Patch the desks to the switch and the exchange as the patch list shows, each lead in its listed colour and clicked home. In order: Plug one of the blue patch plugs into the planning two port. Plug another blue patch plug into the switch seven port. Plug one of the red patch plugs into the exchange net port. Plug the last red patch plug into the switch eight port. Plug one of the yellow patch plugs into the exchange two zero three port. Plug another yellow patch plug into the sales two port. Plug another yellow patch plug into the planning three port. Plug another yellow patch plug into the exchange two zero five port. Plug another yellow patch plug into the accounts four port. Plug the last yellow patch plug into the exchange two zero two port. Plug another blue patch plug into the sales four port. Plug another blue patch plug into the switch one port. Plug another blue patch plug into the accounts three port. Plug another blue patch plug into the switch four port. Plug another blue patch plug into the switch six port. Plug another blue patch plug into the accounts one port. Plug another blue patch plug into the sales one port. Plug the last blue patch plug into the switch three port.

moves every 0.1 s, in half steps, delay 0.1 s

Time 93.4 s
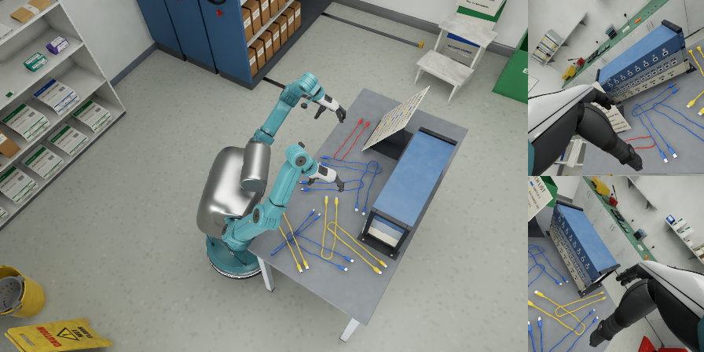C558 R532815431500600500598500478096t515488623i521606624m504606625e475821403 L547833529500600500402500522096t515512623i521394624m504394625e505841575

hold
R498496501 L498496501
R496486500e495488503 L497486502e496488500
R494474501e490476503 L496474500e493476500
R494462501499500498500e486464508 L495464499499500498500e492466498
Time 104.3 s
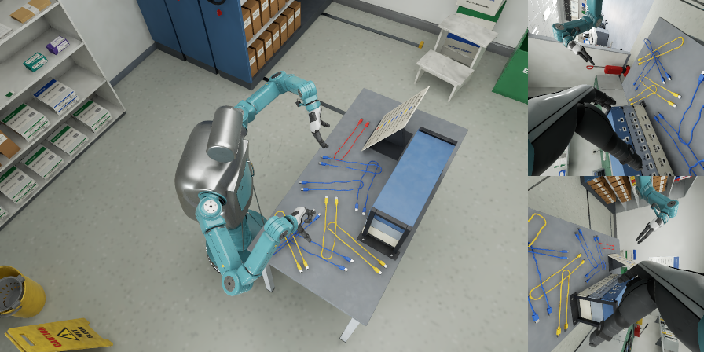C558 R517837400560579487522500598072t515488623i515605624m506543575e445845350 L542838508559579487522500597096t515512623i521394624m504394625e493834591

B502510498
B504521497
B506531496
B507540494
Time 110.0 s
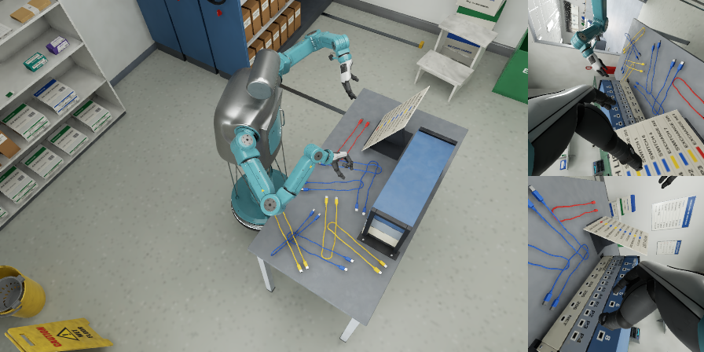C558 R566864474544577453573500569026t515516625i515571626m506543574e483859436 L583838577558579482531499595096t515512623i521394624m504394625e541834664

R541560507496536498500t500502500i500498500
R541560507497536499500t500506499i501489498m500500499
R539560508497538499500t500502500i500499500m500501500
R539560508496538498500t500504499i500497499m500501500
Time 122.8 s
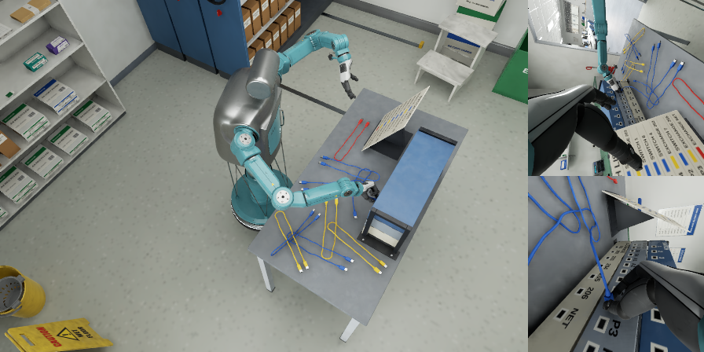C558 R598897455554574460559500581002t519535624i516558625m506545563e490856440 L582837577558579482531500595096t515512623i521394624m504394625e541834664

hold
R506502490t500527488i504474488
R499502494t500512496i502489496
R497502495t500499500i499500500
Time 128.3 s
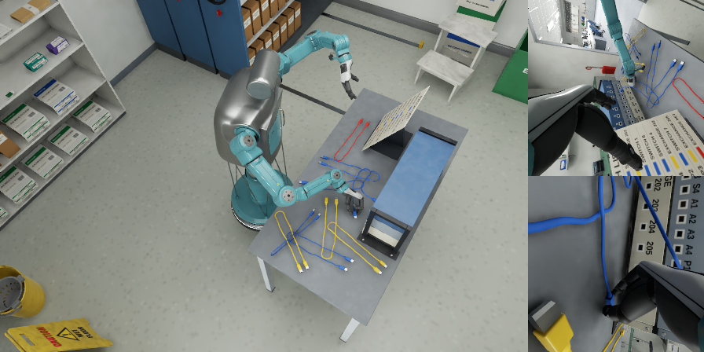C558 R577928454500569428600500500008t515530624i516562626m507544574e492876454 L583838577558579482531500595096t515512623i521394624m504394625e541834664

Ri500493500
Ri500495499
Rt501510497i502488495m500500499
Rt502519493i504480491m500500497
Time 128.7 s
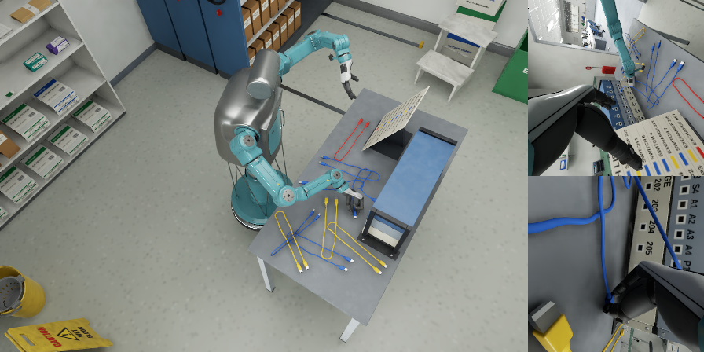C558 R577928454500569428600500500005t515531625i516558627m507544574e492876454 L583838577558579482531500595096t515512623i521394624m504394625e541834664

Rt501514495i502486495
Rm500500497
Rt501516495i501484494m500500497
Rt501513496i502486495m500500497
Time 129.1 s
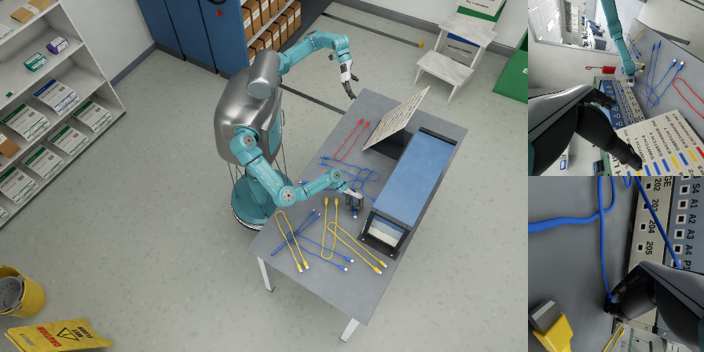C558 R577928454500569428600500500003t515533624i516557626m507544571e492876454 L583838577558579482531500595096t515512623i521394624m504394625e541834664

Rm500500497
Rt502513496m500500497
Rm500500497
hold
R500488500m500500497
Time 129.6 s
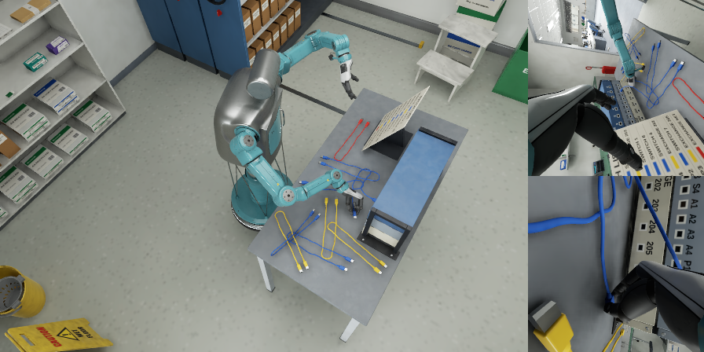C558 R577928454500569428600500500003t515533624i516557626m507544566e492876454 L583838577558579482531500595096t515512623i521394624m504394625e541834664

R498466501
R499444503500498500500
R499430505500492500500m500501498e498468473
R496422509500482500500e492462463
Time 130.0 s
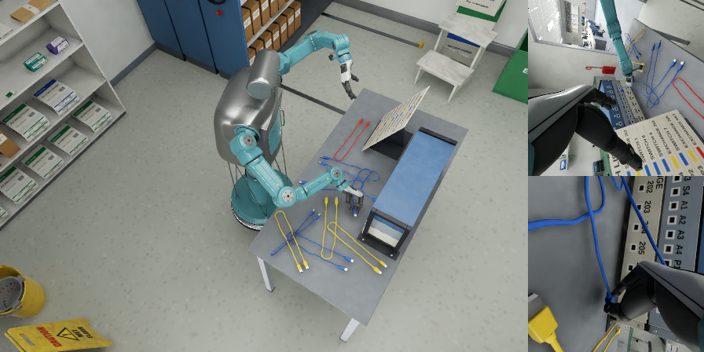C558 R577920455501570428600500502003t515533624i516557626m507544564e491872450 L583838577558579482531500595096t515512623i521394624m504394625e541834664

R493420516500472500500t501515496i503484494
R491428521500466500500t502518494i504481492
R490436522500462500500t502521493i504478491
R490444522500462500500t502523491i503476489
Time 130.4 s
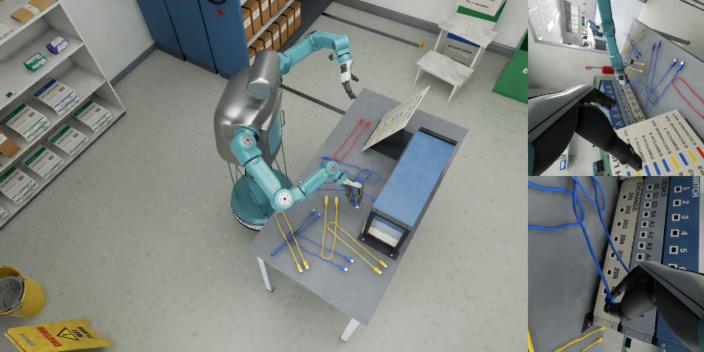C558 R576904458517569430597500523003t515533624i519557626m507545562e486864441 L583838577558579482531500595096t515512623i521394624m504394625e541834664

R491448521501462502500t503526490i502473487
R492450523501460502500t504528488i503471485
R491450521500460500500t504525490i503473487
R491450521502462499500t505528488i505471485
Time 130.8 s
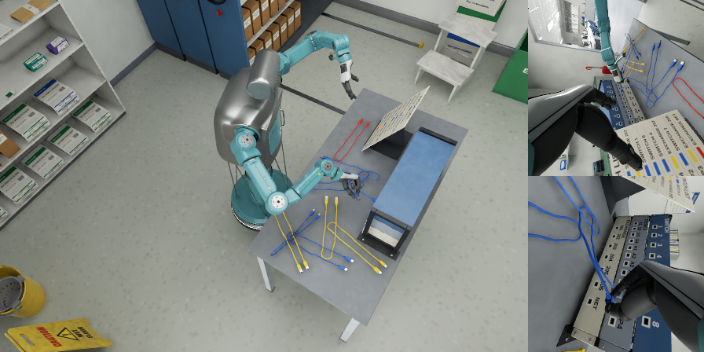C558 R575893464536570438587500550003t513534624i517557626m507545562e481858435 L583838577558579482531500595096t515512623i521394624m504394625e541834664

R491448521503462501500
R497448518501462502500
R505450513501462502500e488454484
R523458500501468502500
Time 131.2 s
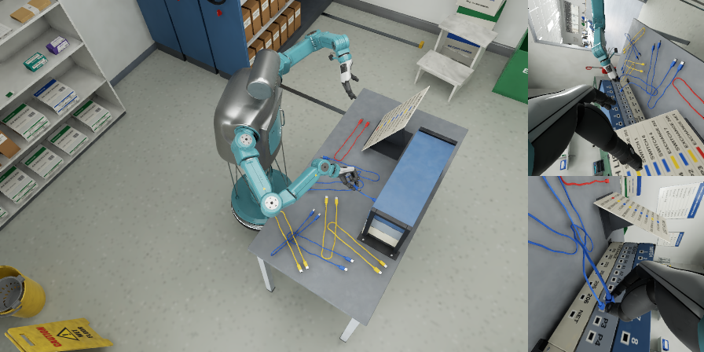C558 R574882468551570450569500572003t513534624i516557626m507545562e477849430 L583838577558579482531500595096t515512623i521394624m504394625e541834664

R545468481502476499500
R556482470502486499500t505525490i505473487
R556494465500494500500t504526489i505472486
R549500469t504527488i505471485
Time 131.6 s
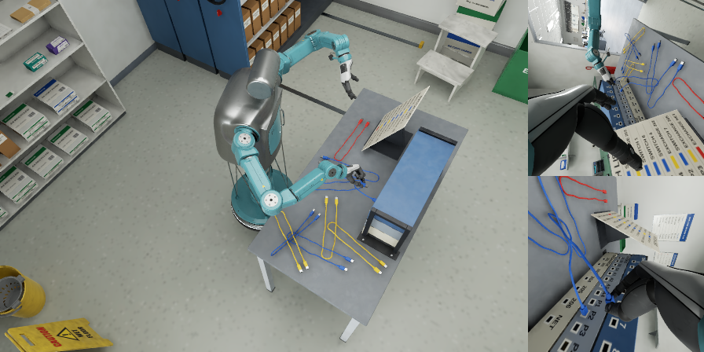C558 R584876464558570459558500582003t513534624i516557626m507545562e481845431 L583838577558579482531499595096t515512623i521394624m504394625e541834664

R540504473
R527502482t504521493i504477490
R511502491t503513496i502484494
Rt503512497i502485495
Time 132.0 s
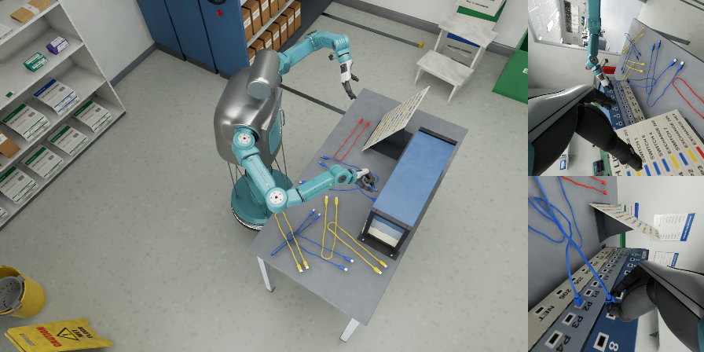C558 R591876460558570459557500582003t513533624i516557626m507545562e485845433 L583838577558579482531499595096t515512623i521394624m504394625e541834664

hold
R500500500i502485494
hold
hold
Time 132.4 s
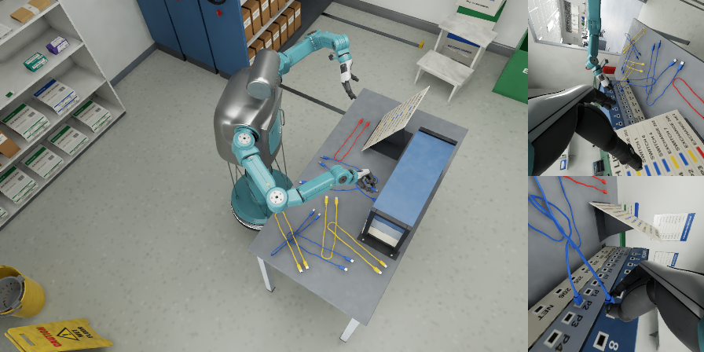C558 R591876460558570459558500582004t514532625i516556626m507545562e484845433 L583838577558579482531499595096t515512623i521394624m504394625e541834664

Rt502515496
hold
hold
hold
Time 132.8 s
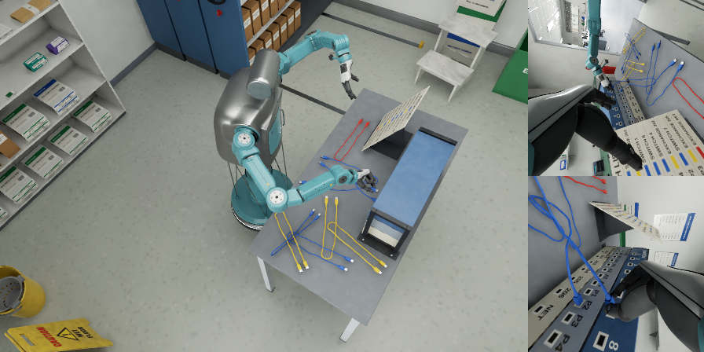C558 R591876460558570459558500582004t514532625i516556626m507545562e485845433 L583838577558579482531500595096t515512623i521394624m504394625e541834664

Rt501515495
hold
hold
hold
hold
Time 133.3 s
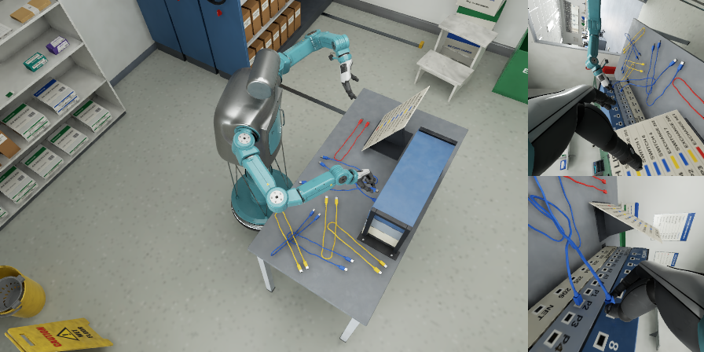C558 R591876460558570459558500582004t513532624i516556626m507545562e485845433 L583838577558579482531500595096t515512623i521394624m504394625e541834664

hold
hold
hold
hold
R503500498506504503500
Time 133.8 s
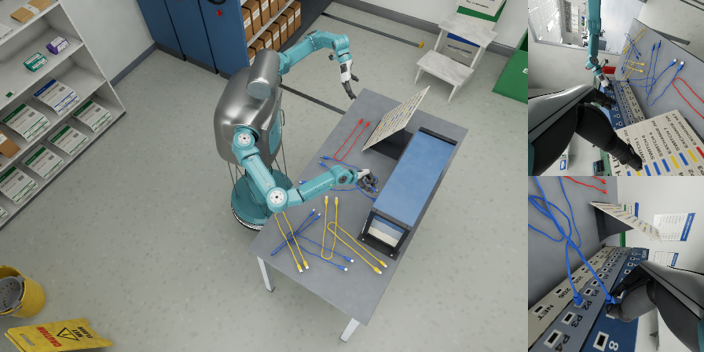C558 R591876460558570459558500582004t513532624i516556626m507545562e484845433 L583838577558579482531500595096t515512623i521394624m504394625e541834664

R506500499512506505500
R508498498513508506500t501514496
R508498498513508506500
R509500495
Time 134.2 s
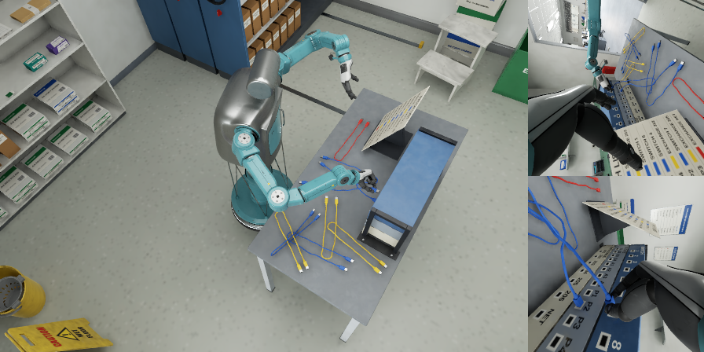C558 R593876459553576463562495578004t513532624i516556626m507545562e486845434 L583838577558579482531499595096t515512623i521394624m504394625e541834664

R510502494503502501500
R509500492
R508500493
R509500495
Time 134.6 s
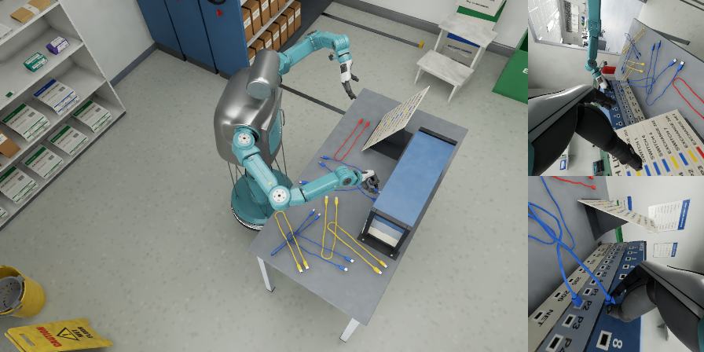C558 R595877458553577463563494578004t512532624i516556626m507545562e488845435 L583838577558579482531499595096t515512623i521394624m504394625e541834664

R509500495
R508500493
R509500492t500518494i503483493
R508500493t501520493i504481492
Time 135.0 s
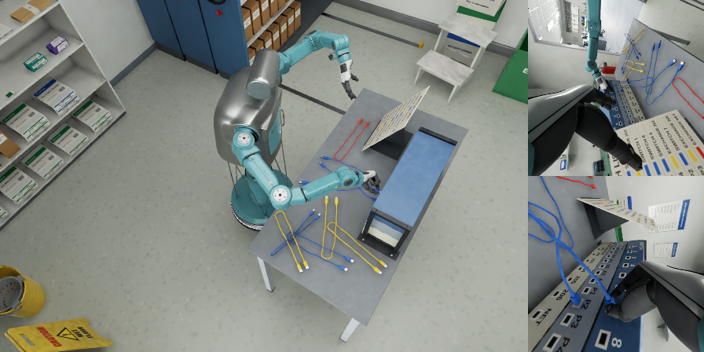C558 R596877457553577463563494578004t513532624i516556625m507545562e489845436 L582837577558579482531500595096t515512623i521394624m504394625e541834664

Rt501523491i504478490
Rt501526490i502476489
Rt500528488
Rt502529488i501473487
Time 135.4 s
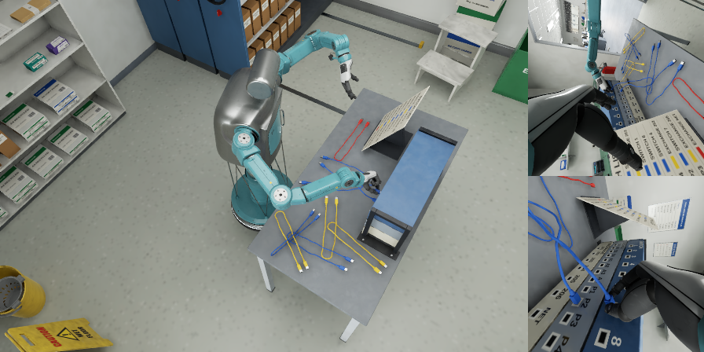C558 R596877457552577463563494578003t512533624i518556626m507545562e489845436 L582837577558579482531500595096t515512623i521394624m504394625e541834664

Ri504472486
hold
hold
hold
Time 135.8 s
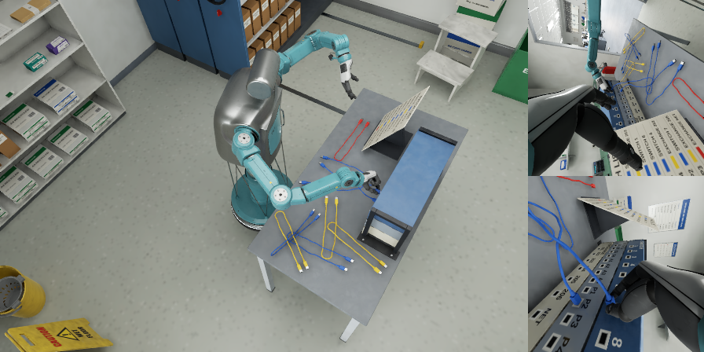C558 R596877457552577463563494578003t511533624i516556626m507545562e489845436 L582837577558579482531500595096t515512623i521394624m504394625e541834664

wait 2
R509498492500504500500t505531487i505471485
R517498490500506500500t506532486i506470484
R520498486i506469483
R521500484
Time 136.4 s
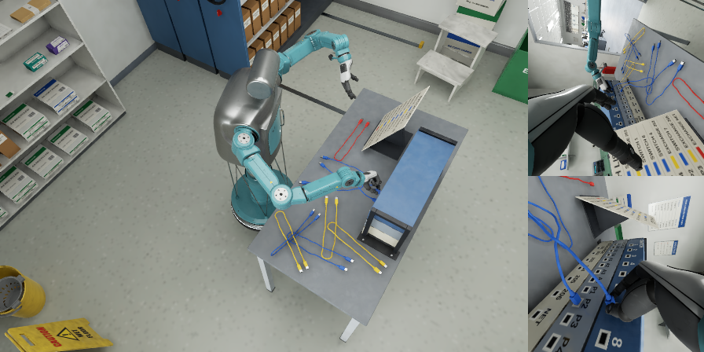C558 R597877457551577462565494576003t513532624i517555626m507545562e490845437 L582837577558579482531500595096t515512623i521394624m504394625e541834664

R518500483
R513500483499498498500t506533485
R515498487498502497500
R516498488498506497500
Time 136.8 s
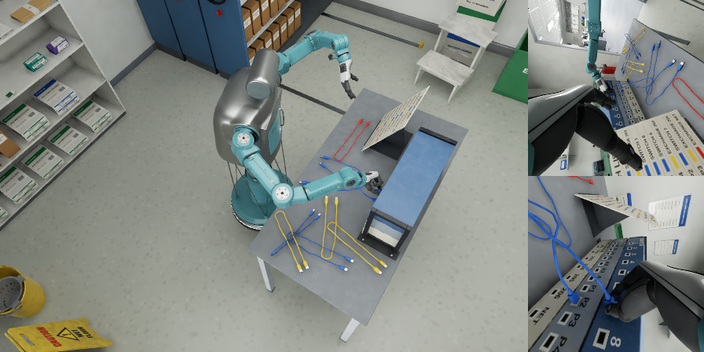C558 R598877456551578463564494577003t514532624i517555625m507545562e491845437 L582837578558579482531500595096t515512623i521394624m504394625e541834664

R515498487499504498500
R514500485499500498500
hold
hold
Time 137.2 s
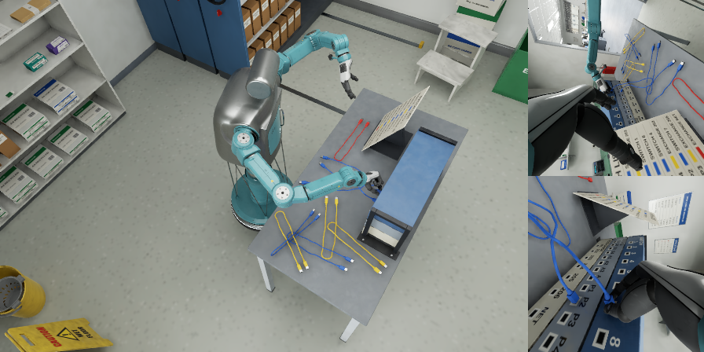C558 R598877456551577462565495576004t515531624i517554625m507545562e491845438 L582837577558579482531500595096t515512623i521394624m504394625e541834664

hold
Li499500500m500507500
Li497500500m500533494
Li495500500m501556473
Li495500500m502553456
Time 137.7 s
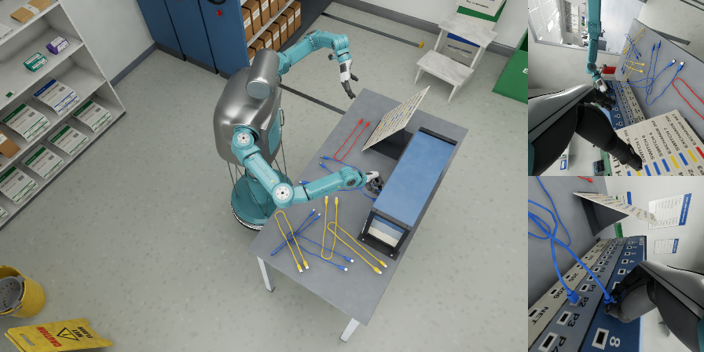C558 R598877456551577462565495576004t515531624i517554625m507545562e491845438 L582837577558579482531500595093t515512623i519394624m504414623e541834664

Lm503530459
Lm502510476
Lm500503491
Lm500501494
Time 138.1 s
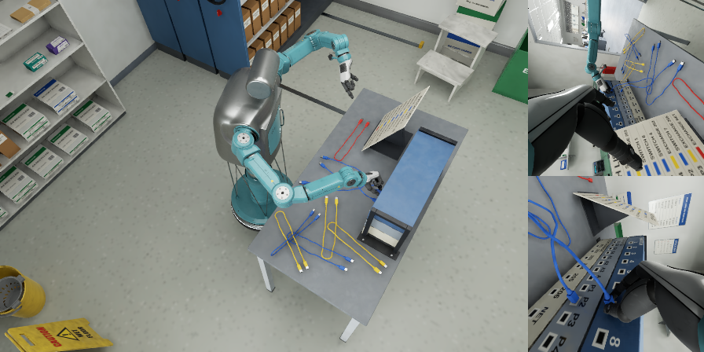C558 R598877456551577462565495576004t515531624i517554625m507545562e491845438 L582837577558579482531500595072t515512623i515395624m506456579e541834664

Lm500500496
hold
R511500487t502521493i503481492
R504500491t500504499i500497499
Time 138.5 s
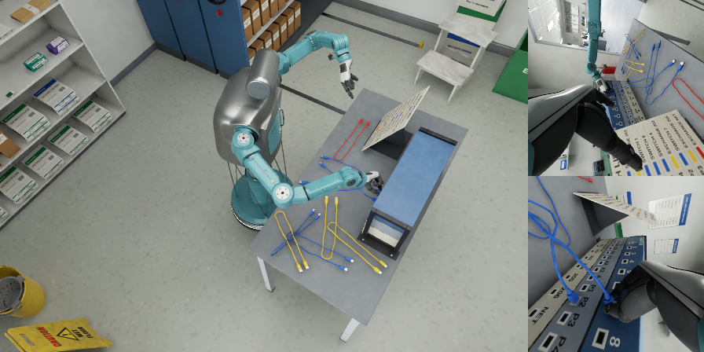C558 R598877456551577462565495576004t515531624i517554625m507545562e491845438 L582837577558579482531500595072t515512623i515395624m506457574e541834664

R499500494t500499500i500501500
R500500496t501499500i501501500
Rt500498500i500501500
Rt500497500i500501500
